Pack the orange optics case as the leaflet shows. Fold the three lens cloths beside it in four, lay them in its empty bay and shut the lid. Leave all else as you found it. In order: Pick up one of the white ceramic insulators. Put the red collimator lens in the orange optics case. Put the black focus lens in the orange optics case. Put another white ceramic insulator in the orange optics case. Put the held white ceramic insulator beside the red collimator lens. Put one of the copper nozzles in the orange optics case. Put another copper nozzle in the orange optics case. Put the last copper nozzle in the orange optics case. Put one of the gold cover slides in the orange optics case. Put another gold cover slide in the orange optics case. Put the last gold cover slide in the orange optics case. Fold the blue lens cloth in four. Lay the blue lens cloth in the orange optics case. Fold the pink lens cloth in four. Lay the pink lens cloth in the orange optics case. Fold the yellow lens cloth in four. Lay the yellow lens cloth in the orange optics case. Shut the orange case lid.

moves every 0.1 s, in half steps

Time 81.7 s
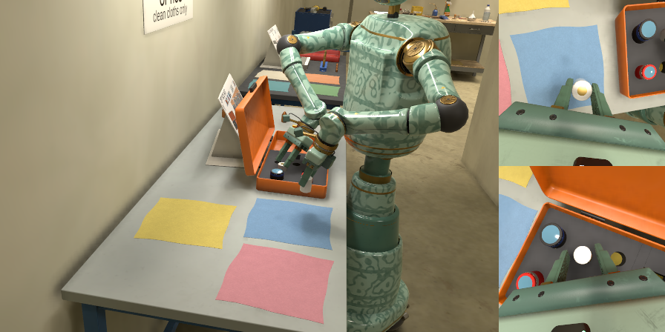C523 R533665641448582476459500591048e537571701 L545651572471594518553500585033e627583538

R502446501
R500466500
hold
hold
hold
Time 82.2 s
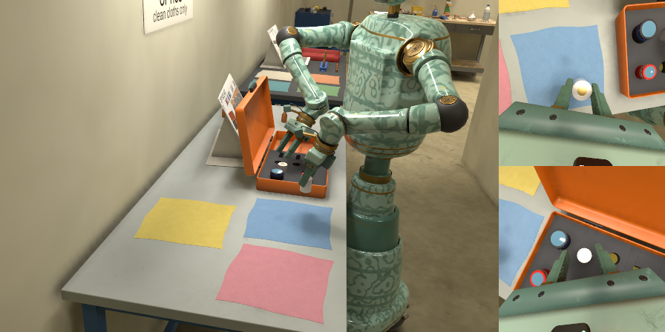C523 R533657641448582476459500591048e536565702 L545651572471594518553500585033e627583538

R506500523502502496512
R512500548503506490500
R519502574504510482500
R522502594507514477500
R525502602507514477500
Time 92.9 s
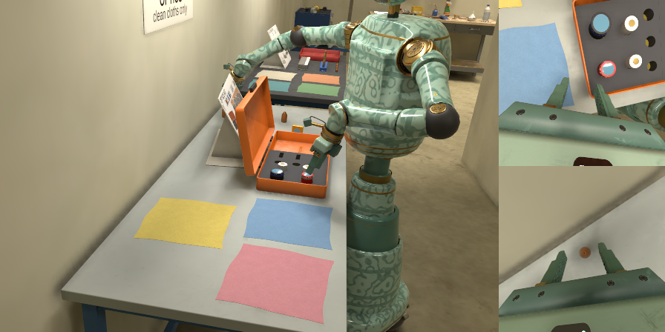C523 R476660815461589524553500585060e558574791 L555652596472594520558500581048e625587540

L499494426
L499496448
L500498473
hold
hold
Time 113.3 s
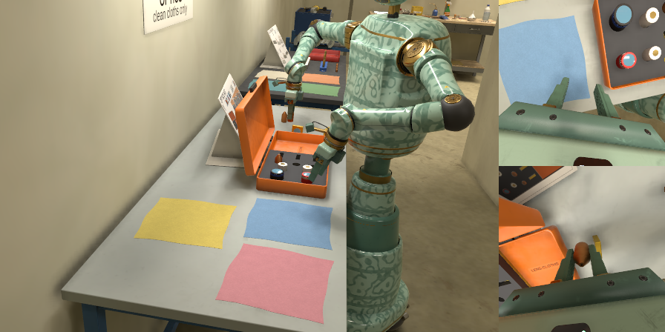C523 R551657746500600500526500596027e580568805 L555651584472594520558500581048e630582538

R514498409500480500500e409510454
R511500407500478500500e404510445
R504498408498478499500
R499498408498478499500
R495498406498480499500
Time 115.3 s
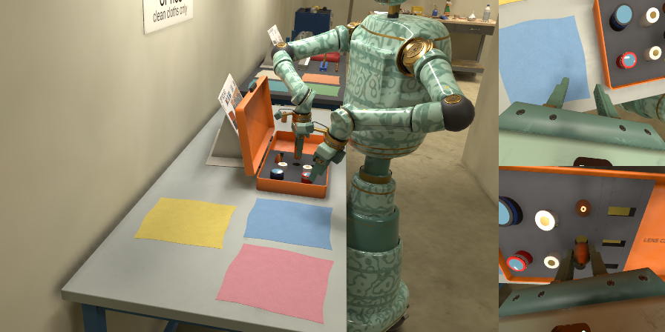C523 R549662655501600500492500600027e534583721 L555651584472594520558500581048e630582538

R500522500
R499512502
hold
hold
hold
R498502499
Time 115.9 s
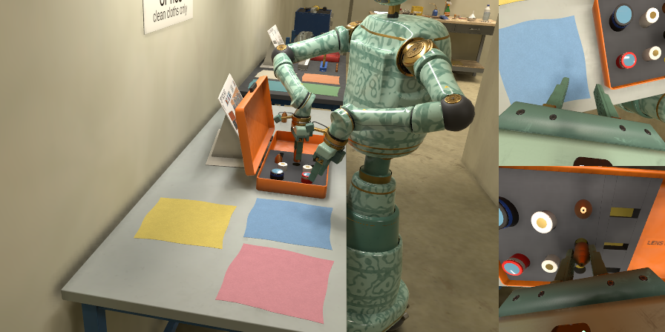C523 R549666655500600500492500600027e534585721 L555651584472594520558500581048e630582538

R498508499
R500510500
R500508500
R500508500
R500510500
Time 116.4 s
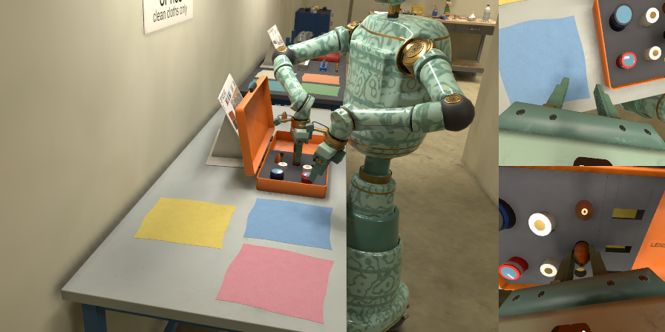C523 R549669655500600500492500600027e535587721 L555651584472594520558500581048e630582538

R500510500
R500508500
R500506500
R502506501
R502508501
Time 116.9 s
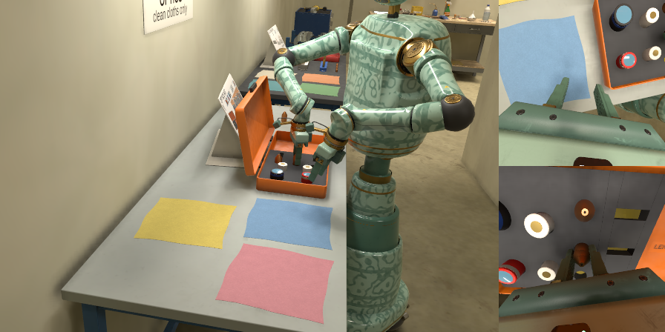C523 R549671655500600500492500600027e535588720 L555651584472594520558500581048e630582538

R500506500
R500502500
hold
hold
R500500500500500500517
hold
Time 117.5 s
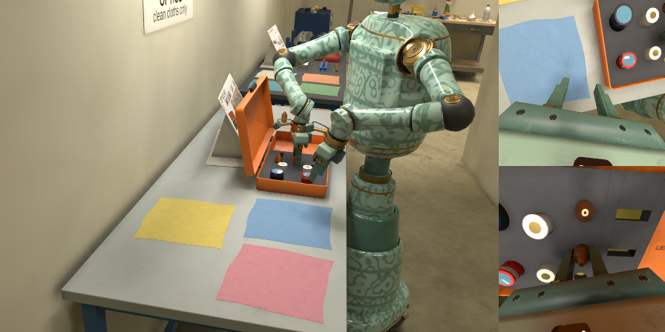C523 R549672655500600500492500600041e536589720 L555651584472594520558500581048e630582538

hold
hold
R502498501
R502494501
R499480502e497494505
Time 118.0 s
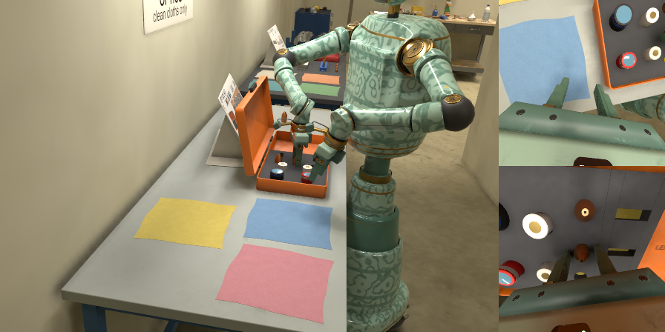C523 R549672655500600500492500600044e536589720 L555651584472594520558500581048e630582538

R499458502e492480507
R502442501e488466505
R502434501e488460505
R502446501
R502474501
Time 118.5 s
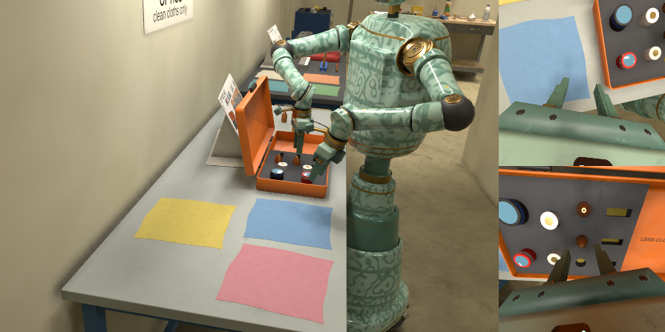C523 R549659655500600500492500600044e533581722 L555651584472594520558500581048e630582538

hold
R500500500
hold
R501500512500500500512
R502500532
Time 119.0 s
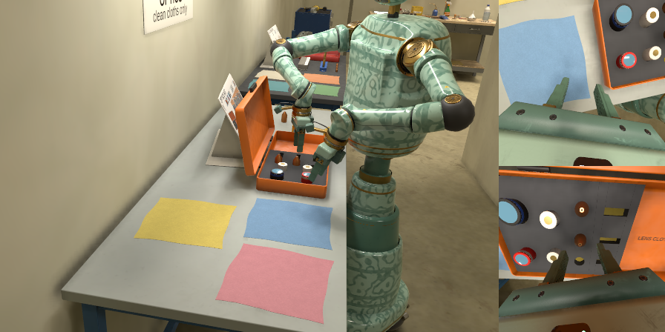C523 R549657656500600500492500600054e533580723 L555651584472594520558500581048e630582538

R502500559
R505500585
R505500598502498501500
R505500601
R505500603e515492599
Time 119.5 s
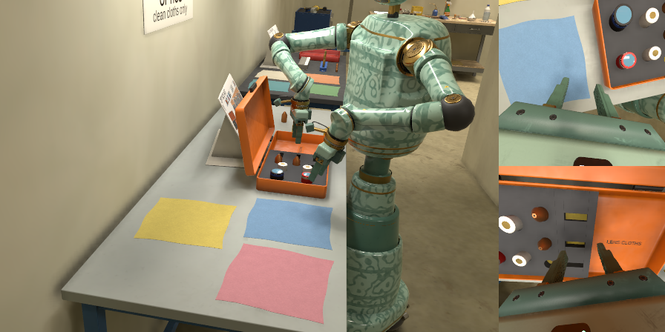C523 R550657681500600500491500600056e532577743 L555651584472594520558500581048e630582538

R505500603
R506500604500502500500
R505500603500504500500
R505500601503508499500
R505500601503510499500
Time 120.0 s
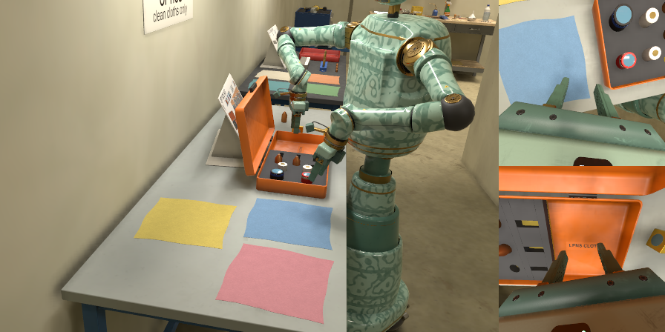C523 R551657708500600500495500600056e542574772 L555651584472594520558500581048e630582538

R505500603502514501500
R506500604502520501500
R505500601500526500500
R504500600500530500500
R503500602503530499500
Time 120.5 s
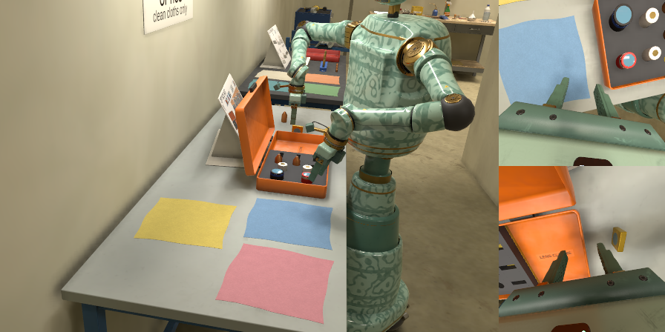C523 R552657733500600499515501599056e565569797 L555651584472594520558500581048e630581538

R498500602503530499500
R494502602502532501500
R491502603502532501500
R489502602500532500500
R486502600500532500500
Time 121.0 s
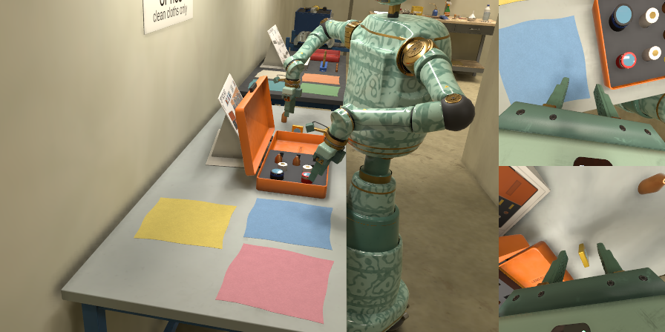C523 R551657764500600500546501589056e592567809 L555651584472594520558500581048e630582538

R486502600500532500500e564502507
R490502600502534501500e557504506
R492504597502532501500e543502504
R496506592500530500500e533500501
R501508588500530500500e527502500
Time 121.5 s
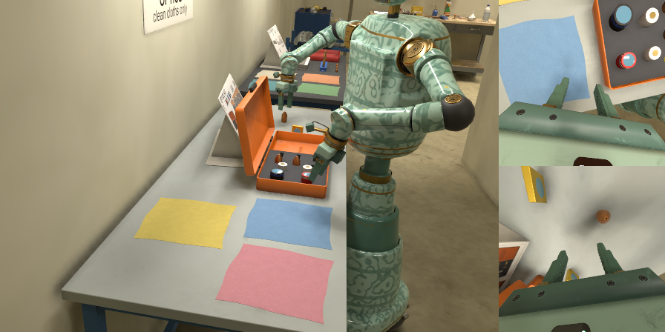C523 R548659790500600499570501571056e606567810 L555651584472594520558500581048e630582538

R505510585502528501500e522502500
R505510574502524501500e514504498
R505508556502520501500e509502500
R504504536502514501500e503502499
Re500502500
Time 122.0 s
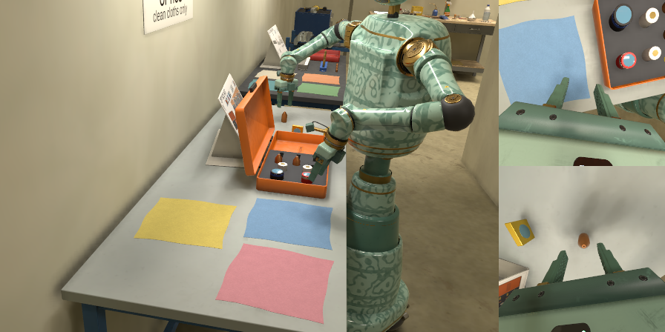C523 R550661805499600500582500557056e610567810 L555651584472594520558500581048e630582538

R501500503
hold
hold
R500510500500500500492
R503522499
R503534499
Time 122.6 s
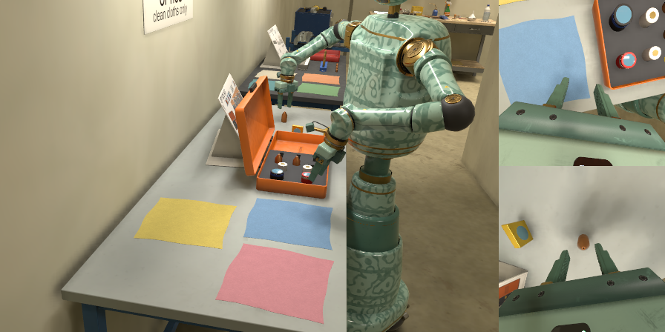C523 R550663805499600500582500557048e609567810 L555651584472594520558500581048e630582538

R504542500499500497500
R503546499e458496499
R502546501e452492498
R503538499
R503526499
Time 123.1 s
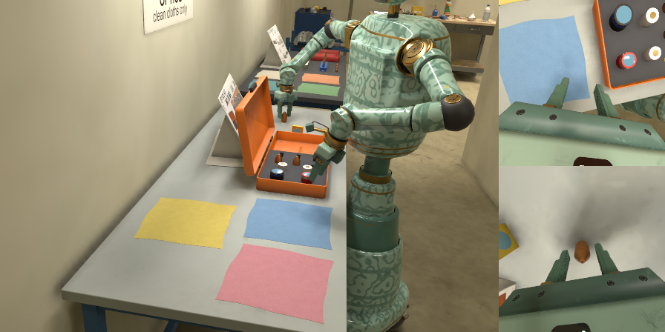C523 R551675805501600500582499557048e599567810 L555651584472594520558500581048e630582538

R503512499
hold
R500500500
R500500500500500500460
R500500500500500500460
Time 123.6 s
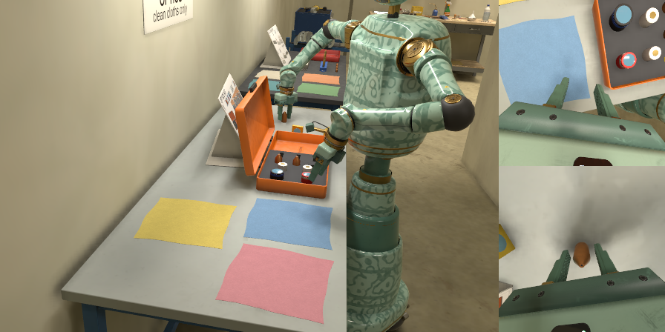C523 R551677805501600500582500557031e597567809 L555651584472594520558500581048e630582538

R500500500500500500469
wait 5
R498500499
hold
hold
hold
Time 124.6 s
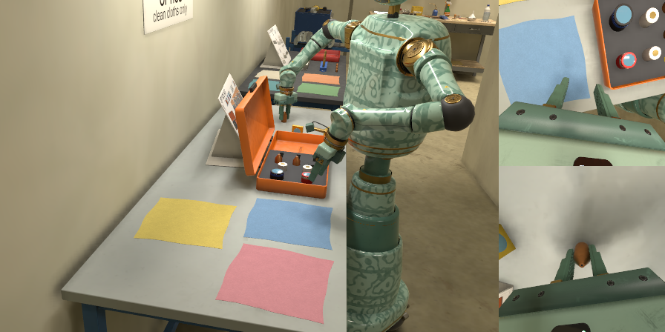C523 R551677805501600500582499557027e597567809 L555651584472594520558500581048e630582538

R500490500
R500480500
R500468500e522488504
R503458499e527484504
R503454499
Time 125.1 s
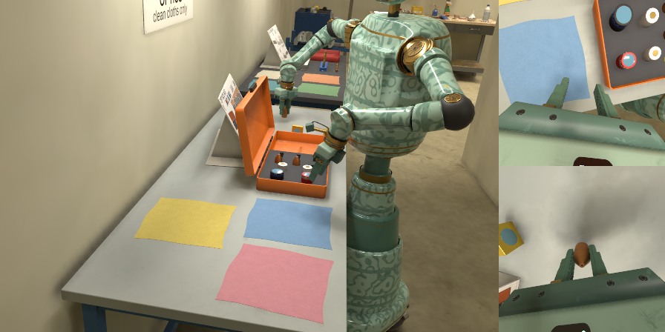C523 R551669805500600500582500557027e602565810 L555651584472594520558500581048e630581538

R501454498
R501454498
R500456491500498500500
R498464468500488500500
R497474443500480500500
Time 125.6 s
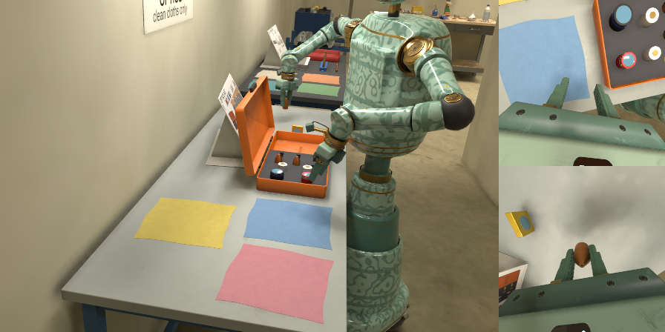C523 R550658800500600500579500562027e608562810 L555651584472594520558500581048e630581538

R495486424500474500500
R497494411498470499500
R499498408498468499500
R502500407500470500500e467514499
R507500405500470500500
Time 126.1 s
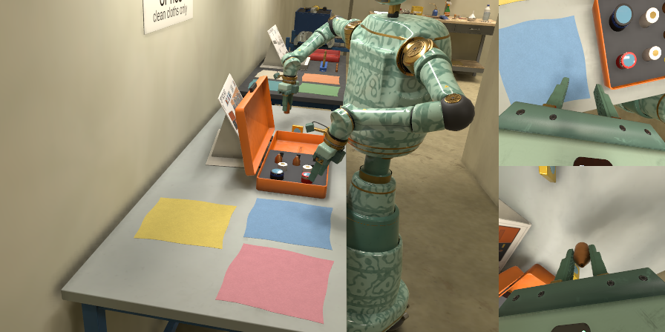C523 R550657776500600501559499581027e601563810 L555652584472594520558500581048e630581538

R510498404500470500500
R512498405498470499500
R512498405498470499500
R510498404498470499500
R508498403499472502500
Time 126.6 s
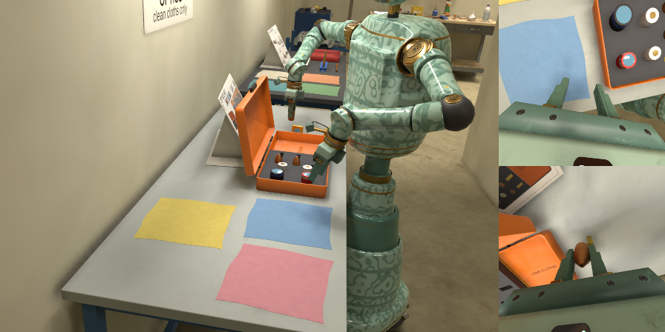C523 R552657750500600500533500594027e585568807 L555651584472594520558500581048e630582538

R505500404499474502500
R504500403500474500500
R501498404498476499500e403518443
R498498405498478499500
R498498405500480500500
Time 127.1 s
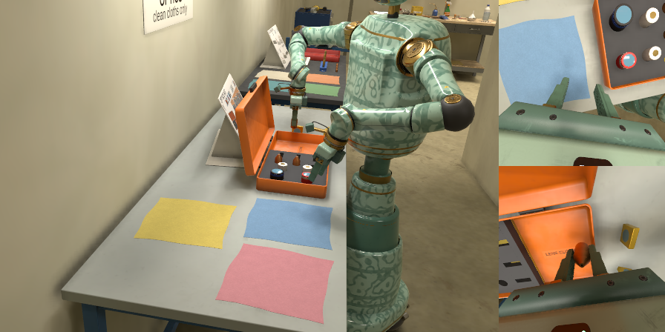C523 R553657724500600500511500599027e561574793 L555651584472594520558500581048e630582538

R504498403500484500500
R507498405500488500500
R510498404498490499500
R514498404498492499500
R518498406
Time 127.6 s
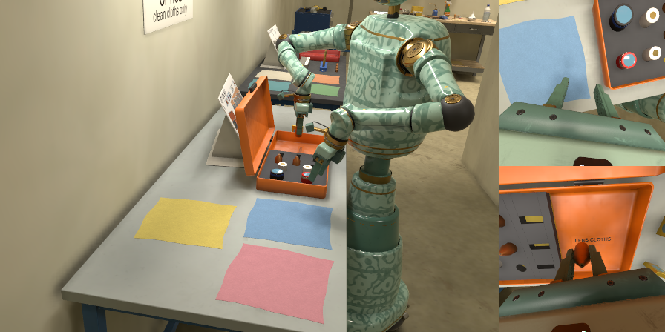C523 R555657698500600500501500600027e541581768 L555651584472594520558500581048e630582538

R520500407
R521500408
R521500408
R522498406497498501500
R522498406
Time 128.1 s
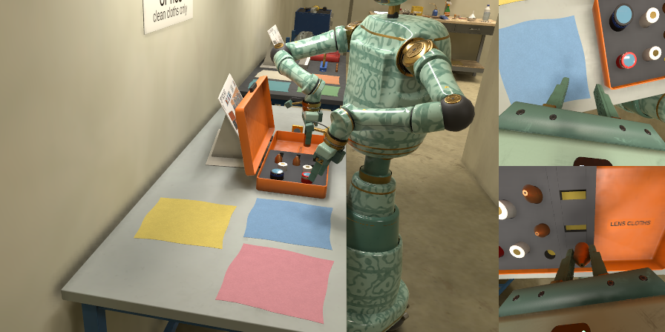C523 R561658673500600500501500600027e534587740 L555651584472594520558500581048e630582538

R521500408
R521504410e511520411
R520508416e517522417
R515520443
R507532472
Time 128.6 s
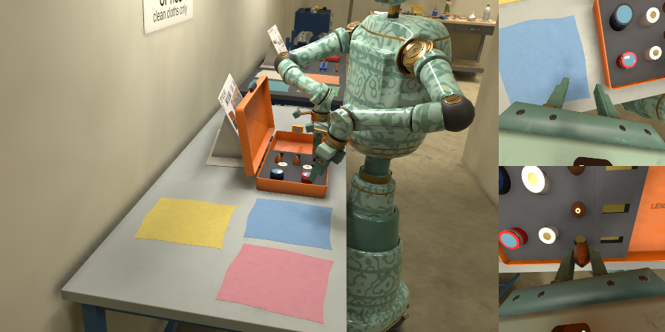C523 R566661652500600500501500600027e537592717 L555652584472594520558500581048e630582538

R501532494
R499524502
R499512502
hold
hold
hold
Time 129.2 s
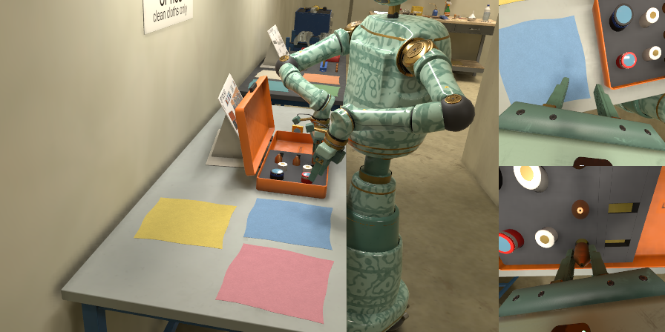C523 R565666652500600500500500600027e539595717 L555651584472594520558500581048e630582538

hold
R500504500
R500508500
R499508502
R499508502
R500510500
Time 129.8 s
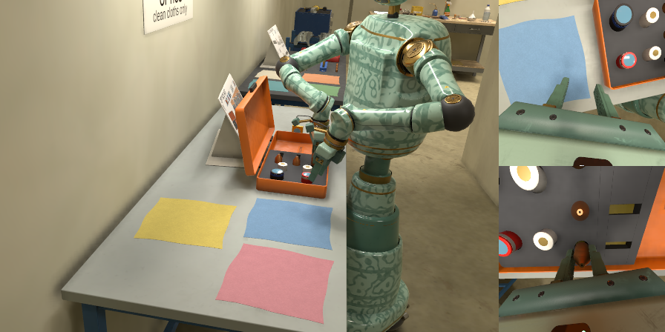C523 R565668652500600500501500600027e539596717 L555651584472594520558500581048e630582538

R502512501
R502510501
R500508500
R500506500
R500506500
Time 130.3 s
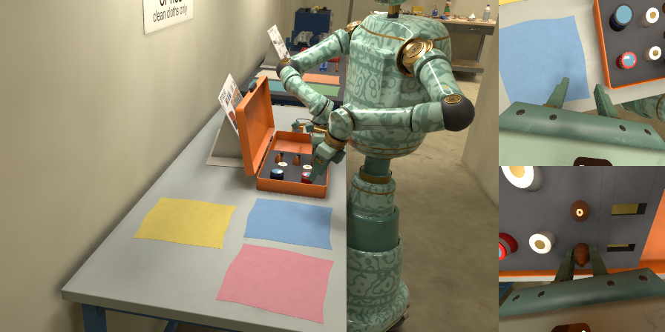C523 R565671652500600500500500600027e540597717 L555651584472594520558500581048e630582538

R500506500
R500506500
R502504501
hold
hold
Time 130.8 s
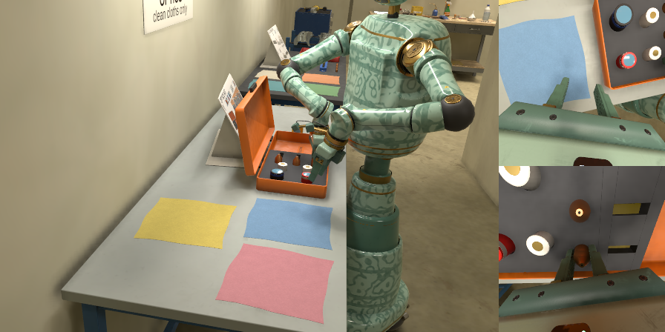C523 R565672652500600500500500600027e540598717 L555651584472594520558500581048e630582538

hold
R500500500500500500513
hold
hold
hold
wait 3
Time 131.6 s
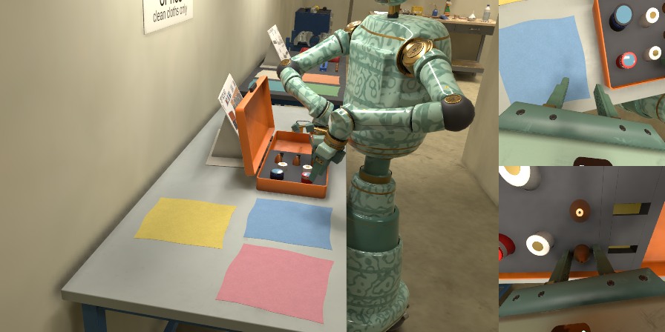C523 R565672652500600500500500600040e540598717 L555651584472594520558500581048e630582538

hold
R500498500
R500494500
R500480500
R501458503
R501440503e486470502
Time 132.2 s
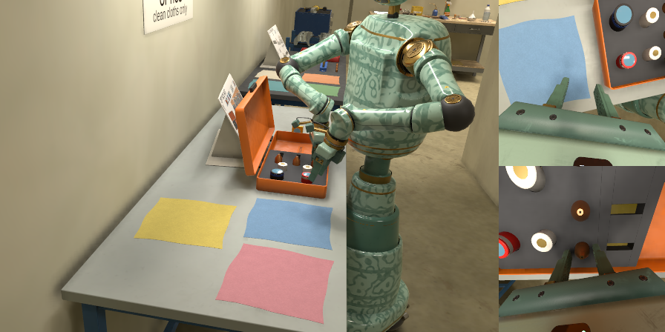C523 R565669652500600499500501600040e539595717 L555651584472594520558500581048e630582538

R502434501e487468500
R500448500
R500476500
R502494501
hold
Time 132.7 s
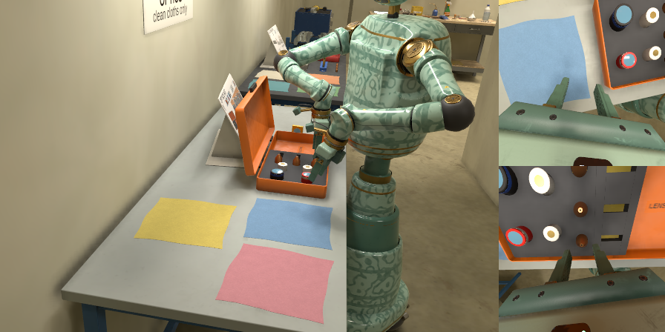C523 R565657652500600499501501600040e536590717 L555651584472594520558500581048e630582538

hold
R498500517500508500532
R492500538500516500500
R489498562500526500500
R486498578500532500500
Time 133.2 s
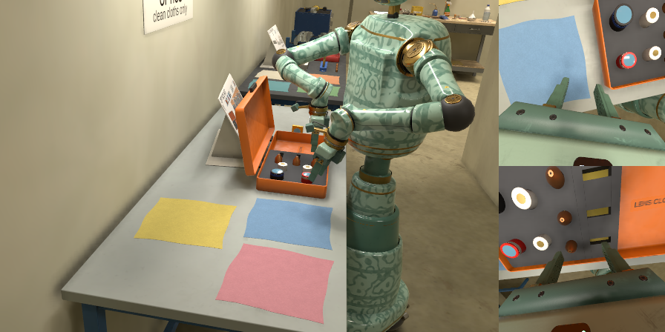C523 R564657659500600499512501599072e535590725 L555651584472594520558500581048e630582538

R485498584502534501500
R487498585503536499500e506506590
R485498584501536498500
R484498586500536500500
R485498584502536501500
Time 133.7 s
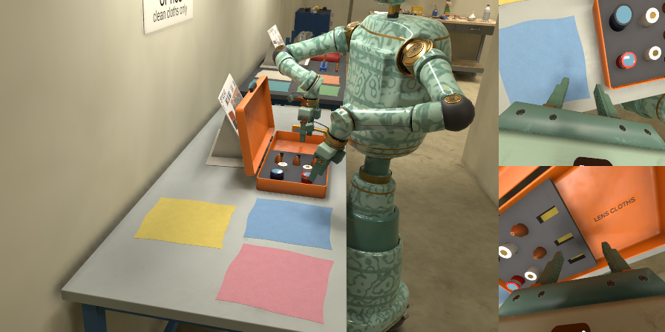C523 R559656685500600500547501588072e537590750 L555651584472594520558500581048e630582538

R485498584502536501500
R485498584500534500500
R488500583501534498500
R490500582503536499500
R490498582502536501500
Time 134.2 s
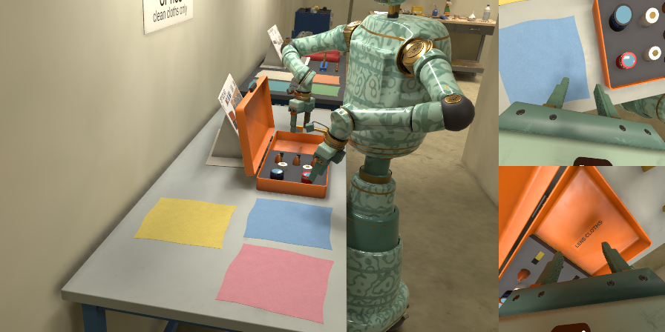C523 R556656705500600500572500570072e548587775 L555651584472594520558500581048e630582538

R491498581500534500500
R493500581500536500500
R497500581500536500500
R496498579502534501500
R496500579502534501500
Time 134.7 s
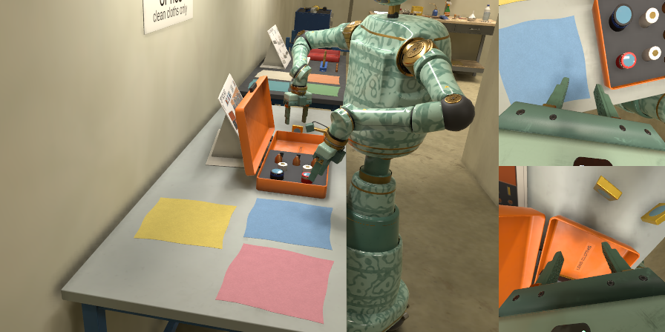C523 R554656729500600500592500539072e565580795 L555651584472594520558500581048e630582538

R495500578500536500500
R491500576500536500500
R486500573500536500500
R482500572500536500500
R480498571500536500500
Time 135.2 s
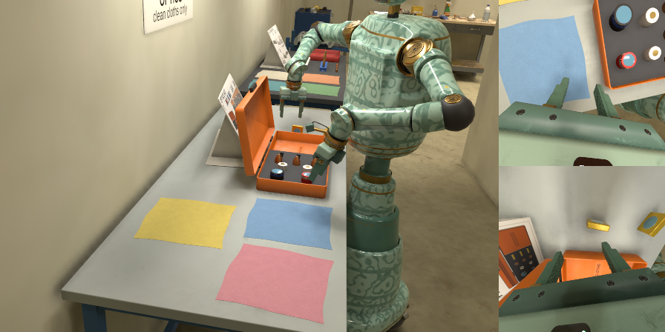C523 R551656748500600500600500509072e582570805 L555651584472594520558500581048e630582538

R479500570500536500500
R474500570500534500500
R472500569500534500500
R471500568502536501500
R468502564502536501500
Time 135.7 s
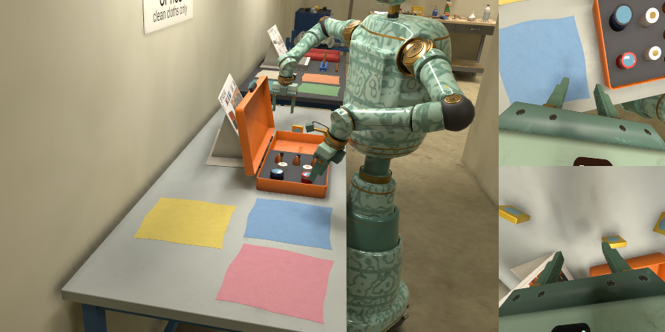C523 R543656768500600500596500472072e590565808 L555651584472594520558500581048e630582538

R465502561500534500500
R463502560500536500500
R461502556500536500500
R458504553500534500500
R455506549502534501500
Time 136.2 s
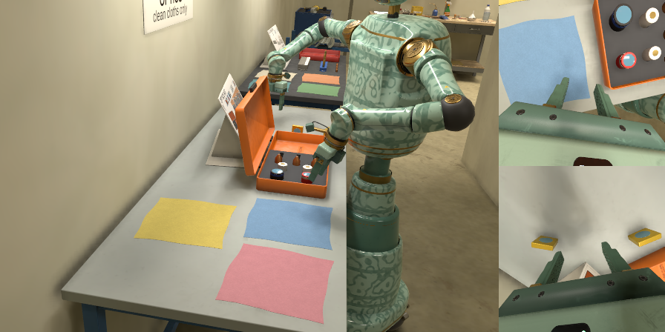C523 R532657784501600500582500442072e590565808 L555651584472594520558500581048e630582538

R453506546502536501500
R450506542502536501500
R449508539501534503500
R450508538499534502500
R460506531500528500500
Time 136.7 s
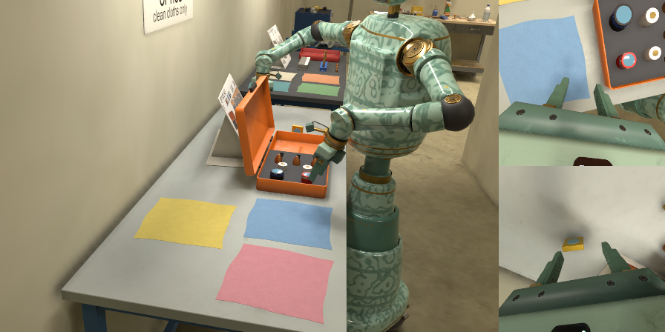C523 R520659794500600500561500420072e582569806 L555651584472594520558500581048e630582538

R470504523502520501500
R485502513502510501500
hold
hold
hold
hold
